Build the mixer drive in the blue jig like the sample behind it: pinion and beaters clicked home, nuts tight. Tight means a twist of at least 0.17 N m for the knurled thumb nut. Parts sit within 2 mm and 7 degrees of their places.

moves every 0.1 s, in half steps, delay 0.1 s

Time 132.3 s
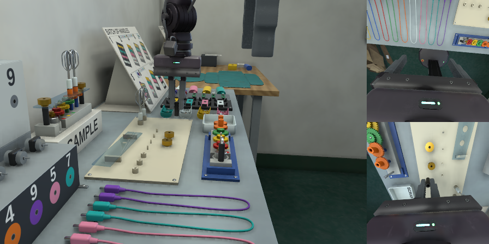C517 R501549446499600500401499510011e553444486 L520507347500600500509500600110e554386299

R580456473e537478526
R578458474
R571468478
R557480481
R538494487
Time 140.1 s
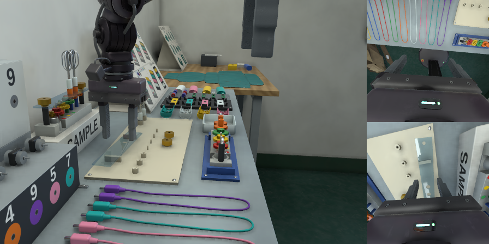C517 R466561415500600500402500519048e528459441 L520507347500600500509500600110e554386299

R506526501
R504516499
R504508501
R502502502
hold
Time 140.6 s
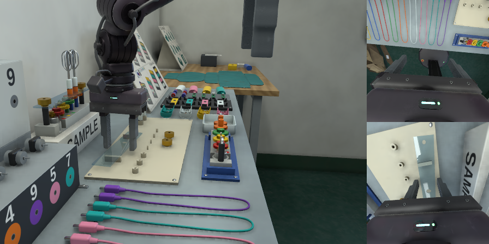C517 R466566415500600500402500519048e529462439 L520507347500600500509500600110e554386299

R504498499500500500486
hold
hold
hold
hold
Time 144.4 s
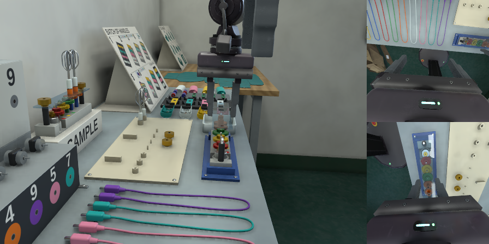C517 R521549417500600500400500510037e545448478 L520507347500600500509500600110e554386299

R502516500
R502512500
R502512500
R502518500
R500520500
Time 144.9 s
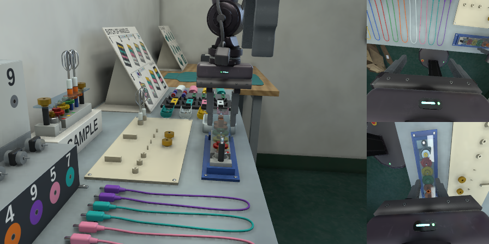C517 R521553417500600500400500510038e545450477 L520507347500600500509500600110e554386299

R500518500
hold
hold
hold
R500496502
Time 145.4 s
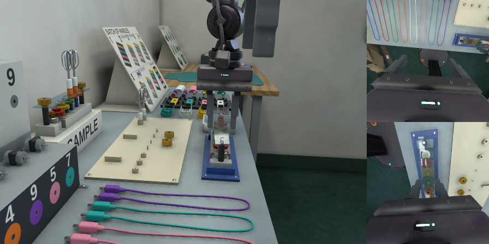C517 R521554416501600500400501510038e545450477 L520507347500600500509500600110e553386299

R500480502
R502470500
R502470500e500480502 Le498500502
R504482499
hold
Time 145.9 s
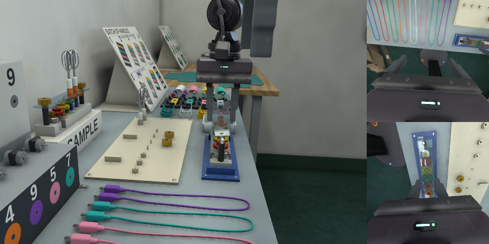C517 R521548417500600500400500510037e546447478 L520507347500600500509500600110e554386299

hold
hold
hold
hold
hold
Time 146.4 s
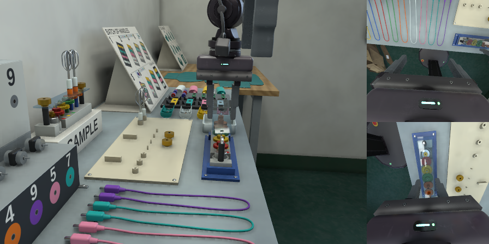C517 R521548417500600500400500510037e546447478 L520507347500600500509500600110e554386299

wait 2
R504508499487500499500
R504516499475500498500
R502516502482500500500
R502512502
R502510500
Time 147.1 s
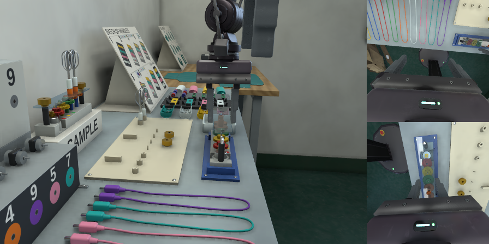C517 R521551417501599488400502509037e551450484 L520507347500600500509500600110e554386299

R500510498500500500500
R502514498
R504518499
hold
hold
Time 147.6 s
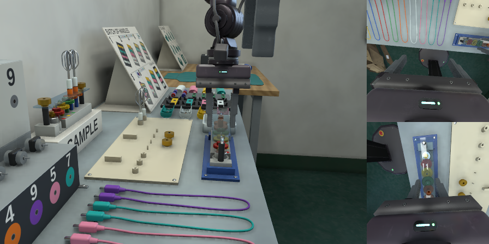C517 R521554416501599488400502509038e551451483 L520507347500600500509500600110e554386299

hold
R504494501
R504478501
R502468502
R504470501
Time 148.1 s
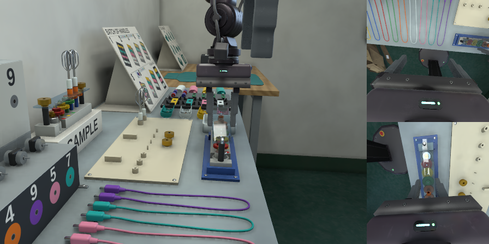C517 R521551417501599488400502509037e552449484 L520508347500600500509500600110e554386299

R504482501
hold
hold
hold
hold
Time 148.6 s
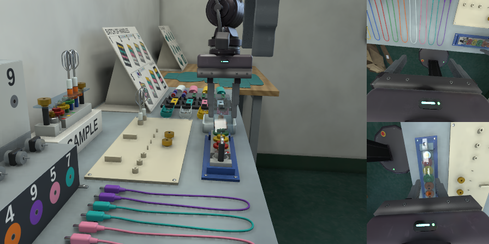C517 R521548417501599488400502509037e552449485 L520507347500600500509500600110e554386299

hold
hold
hold
hold
R502510500495500503500
R502518500491498506500
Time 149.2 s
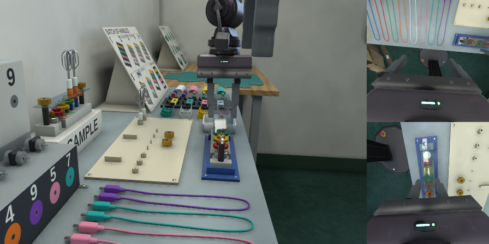C517 R521549417500599486400501509037e553449486 L520507347500600500509500600110e554386299

R504518501
R502512500
R500510498e493498495
R502512500500500500500
R502514500
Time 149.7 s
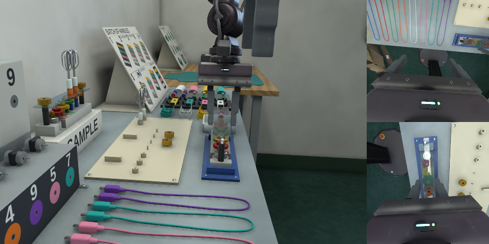C517 R521553417498599483400500508038e554451487 L520507347500600500509500600110e554386299

R502516500
R504516501
hold
hold
R505496503
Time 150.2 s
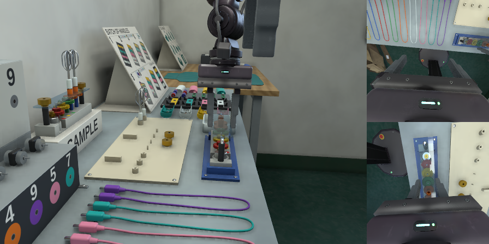C517 R521553417498599483400500508038e554451486 L520507347500600500509500600110e554386299

R505480503
R502470498
R502470498
R504482499
hold
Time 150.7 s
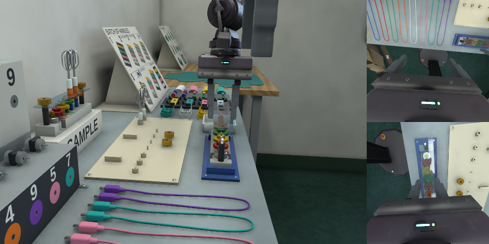C517 R521548417499599484400500508037e555449487 L520507347500600500509500600110e554386299

hold
hold
hold
hold
hold
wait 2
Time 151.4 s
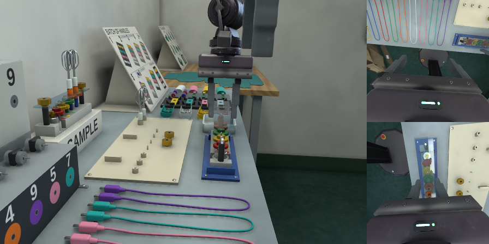C517 R521548417499599484400500508037e555449487 L520507347500600500509500600110e554386299

R501506496500502500500
R501514494
R501516494500502502500
R501514496
hold
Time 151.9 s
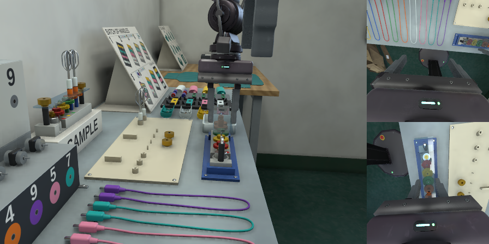C517 R521551416498599484400499510037e554451486 L520507347500600500509500600110e554386299

hold
hold
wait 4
R500500500
R500502500498500500500
R502502500
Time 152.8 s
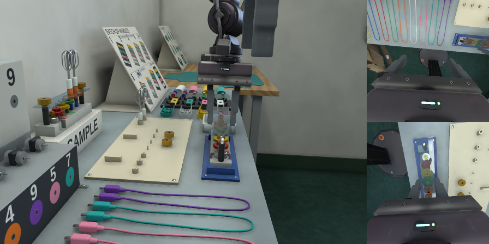C517 R521552416498599483400499510037e554451487 L520507347500600500509500600110e554386299

R502502500498500498500
R502504500
R502506500498500500500
R502508498
R502508500
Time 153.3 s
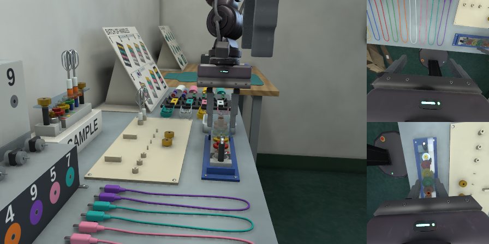C517 R521554416498598481400500510037e555452487 L520507347500600500509500600110e554386299

R502508500
R502508500
R502508498
R502508498
R502506500
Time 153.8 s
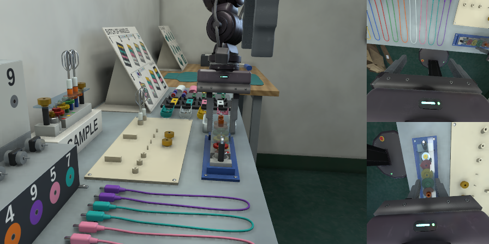C517 R521557416498598481400500510037e554453486 L520507347500600500509500600110e554386299

R502502500
hold
hold
R502500500500500500512
hold
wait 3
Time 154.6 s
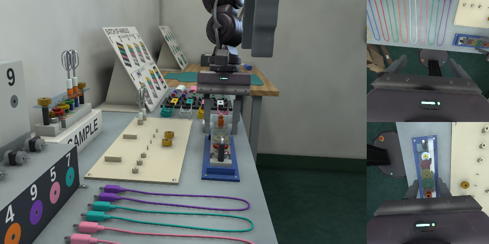C517 R521557417498598482400500510049e554454486 L520507347500600500509500600110e554386299

hold
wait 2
R502478498e498486498
R502458498500498500500e500474502
R496454501502490500500
R489462505502480500486
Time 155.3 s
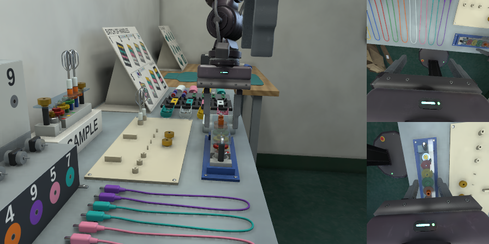C517 R521551416498598482400500508049e555449487 L520507347500600500509500600110e554386299

R476476510504460501500
R466490514506440501500
R460498515506432501500
R458498516505430503500
R460498515505430505500e467478462
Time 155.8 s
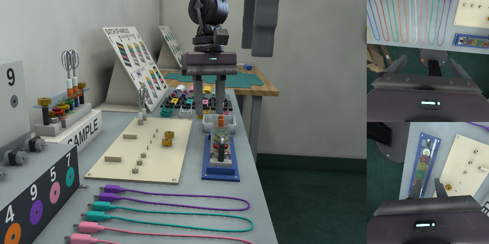C517 R512547420506599487408500460035e548445481 L520507347500600500509500600110e554386299

R461498517505430505500e466474459
R458498516505432505500
R458502516505432505500
R460508515503430505500
R460514515502430508500
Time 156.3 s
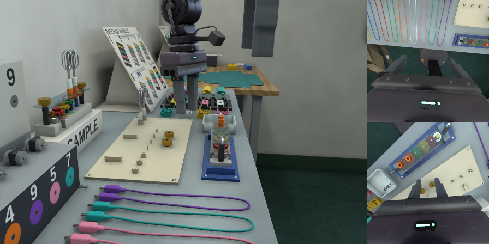C517 R500548425508600496453500412035e540440471 L520507347500600500509500600110e553386299

R464522514502430508500e485512479
R472530511502430508500
R481538506499430506500e488522484
R486540503499434506500e492528492
R494536501499446506500e492526492 Le491500504
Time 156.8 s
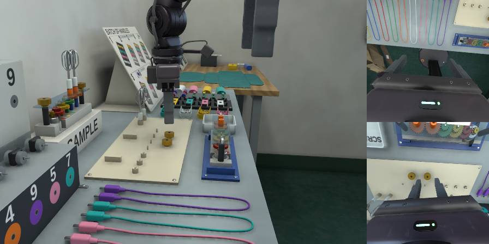C517 R491556428503600500518499402035e537444466 L520507347500600500509500600110e555387299

R498528500499462504500e495518495
R500516502500480502500e496514499
hold
hold
hold
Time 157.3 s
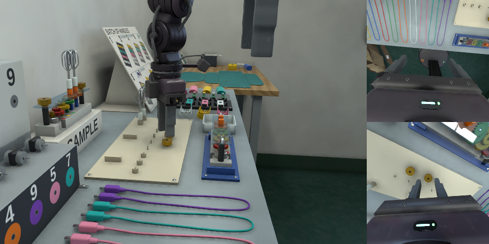C517 R491561428500600500541500409035e537447466 L520507347500600500509500600110e554386299

hold
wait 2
R504514499
R508530498
R506530499
R502520500
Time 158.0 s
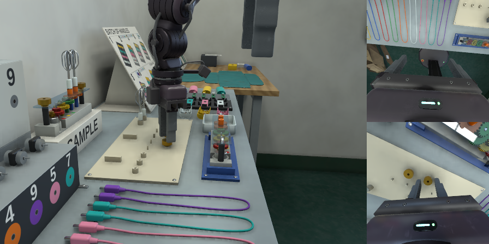C517 R491566428500600500541500409035e536450465 L520507347500600500509500600110e554386299

R502510500
R502502500
hold
R504498499498500500485
hold
hold
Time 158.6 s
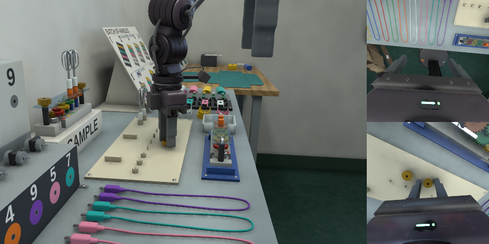C517 R492568428500600499541499409035e536451465 L520507347500600500509500600110e554386299

hold
hold
hold
hold
hold
R506484492500488502496e500496502
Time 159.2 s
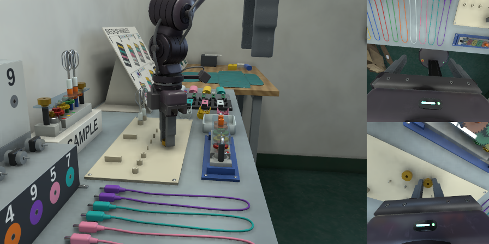C517 R491568428500600499541499409024e536451465 L520507347500600500509500600110e554386299

R515468484500472502500e502492508
R523460474502454500500e500480502 Le495502503
R527462467500440500500
R532464462500432500500
R532462462500430500500
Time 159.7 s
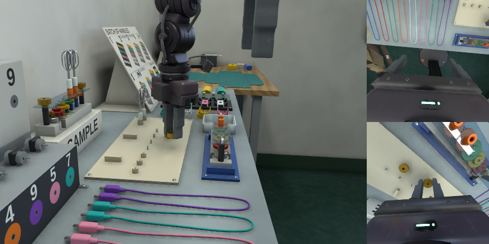C517 R496559422499600500573500432024e537444466 L520507347500600500509500600110e554386299

R532464462502432500500
R533466464502432500500e494476485
R534468461500430498500e498484492
R532468462500432498500
R534468461500432500500
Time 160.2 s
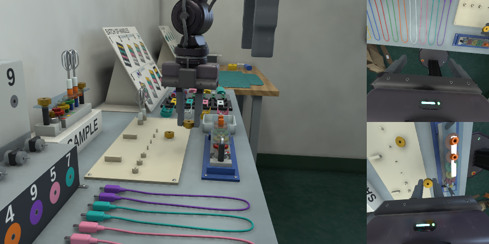C517 R505550411500600500600500492024e536437463 L520508347500600500509500600110e554387299

R534466459500432500500
R534468459500432500500
R534468461500430500500
R534472461500432500500
R532476462500436500500
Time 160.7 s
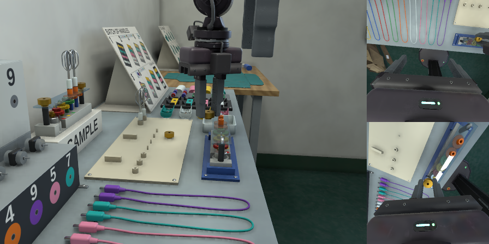C517 R514542400500600500583500556024e535428456 L520507347500600500509500600110e554386299

R526490469500450500500
R518502479500470500500
R510504490500486500500
hold
R502500502
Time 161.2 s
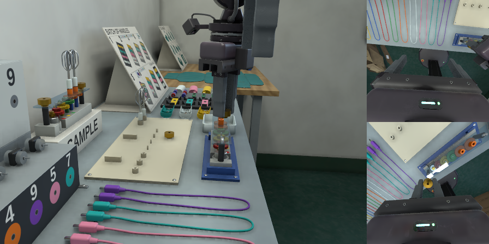C517 R519540394500600500560500580024e534426452 L520507347500600500509500600110e554386299

hold
hold
hold
hold
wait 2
R500512502
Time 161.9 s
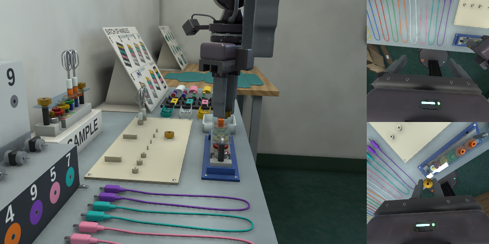C517 R519540394500600500560500580024e534426452 L520507347500600500509500600110e554386299

R500528502
R502536502
R502534500
R502526500
R500518502
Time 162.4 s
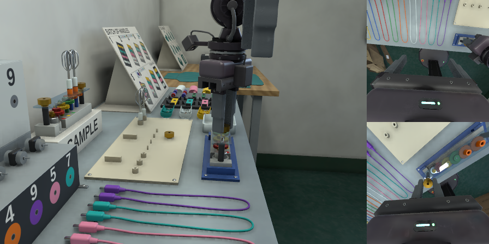C517 R519549395500600500560500580024e532432450 L520507347500600500509500600110e554386299

R502512500
R502508500
R502504500
hold
hold
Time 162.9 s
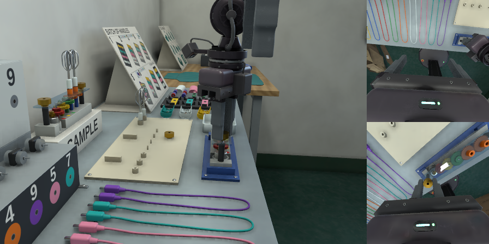C517 R519551395500600500560500580024e532434450 L520507347500600500509500600110e554386299

hold
R502500500
R502504500500508500500
R502504502500548500500
R502502500498592500500e500524518
R502502500498610500500
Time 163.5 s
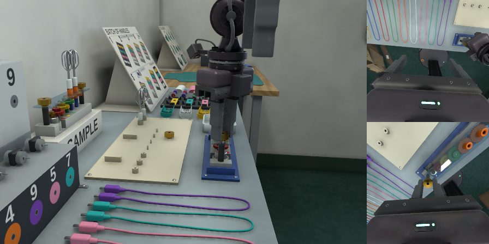C517 R519552395500600500585500553024e532436452 L520507347500600500509500600110e554386299

R502502500500614500500
R502502500500616500500
R500502500500616500500
R500502500498616500500
R500502500498616500500e505528513 Le498502502
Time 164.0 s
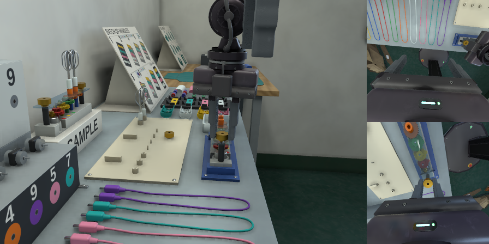C517 R519552395500600500587500450024e533446457 L520507347500600500509500600110e554386299

R500502500500616500500
R500502502500614500500
R500502502500616500500
R500502502500616500500
R500502502500616500500
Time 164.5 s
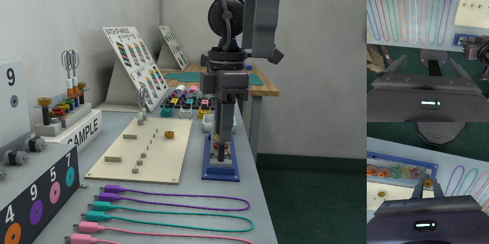C517 R519552394500600499496499400024e534453461 L520507347500600500509500600110e554386299

R500502502500616500500e505524503
R500502502502616500500e500506498
R500502502502614500500e497498495
R502502502500614500500e500502500
R502502502500616500500e500502498
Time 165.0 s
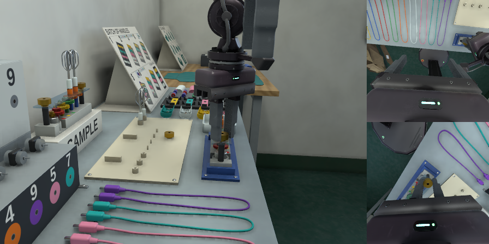C517 R519552394500600500409500458024e535456461 L520507347500600500509500600110e554386299

R500500502500616500500e500504498
R500500502500614500500e499500496
R500500502500614500500e500502498
R502500502500614500500e497494495
R502500502500614500500
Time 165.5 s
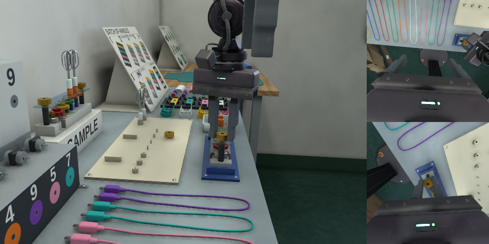C517 R519552394500600500421500561024e534455461 L520508347500600500509500600110e554386299

R502500502500606500510e502514502
R502500502500566500505
R502498502500514500500
R502498502500456500500
R502498500500408500500
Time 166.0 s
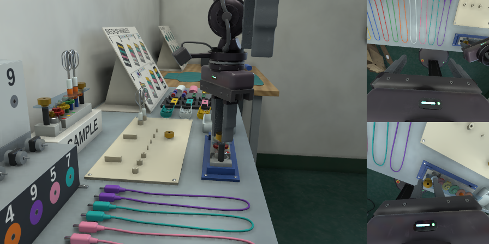C517 R519552395500600500447500585029e535456461 L520507347500600500509500600110e554386299

R502498500500388500500e494474491
R502498500500386500500
R502498500500386500500e493472485
R504500499500386500500
R502498500500386500500
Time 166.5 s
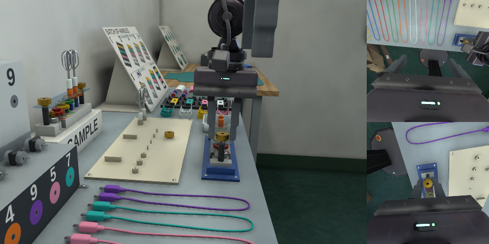C517 R519552395500600500400500493029e533449459 L520507347500600500509500600110e554386299

R502498500500386500500e494472483
R502498500500386500500
R502498500500388500500e495468487
R502498500498388500500 Le491500504
R500500502498386502500e498468482
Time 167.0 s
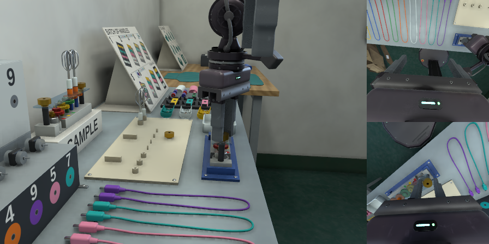C517 R519552394500600500459500409029e532441455 L520507347500600500509500600110e553386299

R502500502500386502500
R502496500500386500500
R504498499500386500500
R502500500500386500500e498482484
R500500500500388500500e499488488
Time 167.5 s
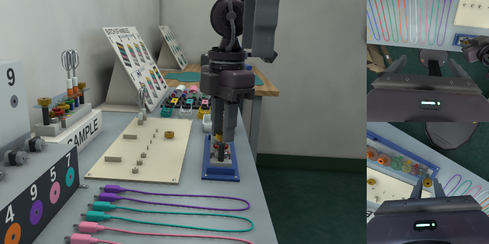C517 R519552394500600500563500422029e531433449 L520507347500600500509500600110e554386299

R500498502500388500500e500500500
R502498500500386500500e499504504
R502500500500386500500e499498496
R502500502500386500500e500500498
R502498500500386500500e500498498
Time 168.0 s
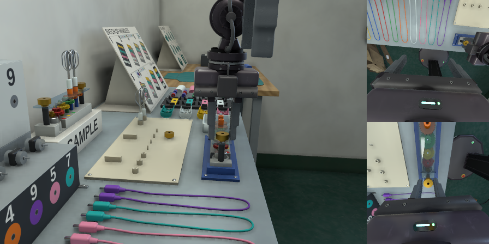C517 R519552395500600500598500519029e531433449 L520507347500600500509500600110e554386299

R502498500498386500500e500500500
R502498500500394500492e500498498
R502498502500434500500
hold
hold
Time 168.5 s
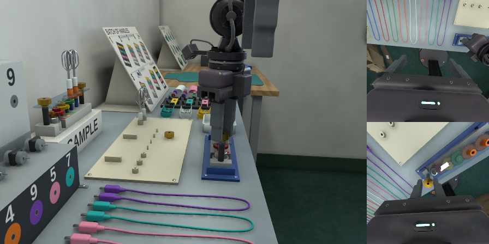C517 R519552395500600500560500580029e532432448 L520507347500600500509500600110e554386299

hold
R502500500
hold
R502500500500500500496
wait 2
R502500500500548500500
R502500500500596500500
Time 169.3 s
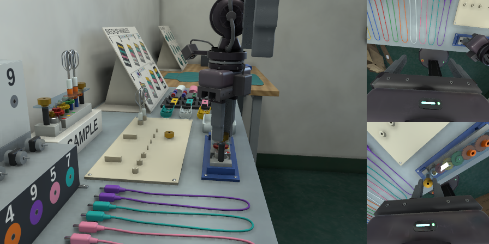C517 R519552395500600500564500577024e532433449 L520507347500600500509500600110e554386299

R502500500500612500500
R502500500500614500500
R502500500500614500500e502530516
R502500500500614500500
R502500500500614500500
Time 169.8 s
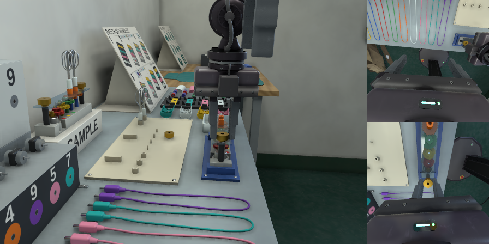C517 R519552395500600500598500480024e532442455 L520507347500600500509500600110e554386299

R500500500500614500500
R500500500500614500500
R500500500500614502500e503526512
R500500500500614502500
R502500500500614500500
